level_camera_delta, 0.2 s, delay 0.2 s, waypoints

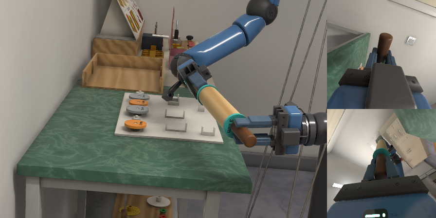R 132 318 1349, 22 7 -97, 55 81 18, 27. L 192 336 1077, -99 9 -7, -8 -99 -9, 27. Base. Camera 476, 2 27 96, 100 -9 0

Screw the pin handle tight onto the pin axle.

R500501500508502468473 L500499500502500500473 B500500500
